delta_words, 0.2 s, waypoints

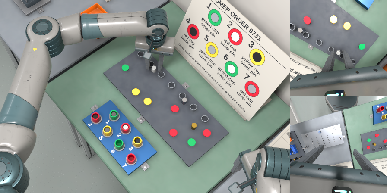R 280 1051 241, 0 100 0, -30 0 96, 128. L 43 1236 749, 0 100 0, -99 0 17, 32. Camera 1267, 1 89 45, 100 -1 0

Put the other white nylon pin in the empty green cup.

R right 0 tipaway 0 L down 3 near 1
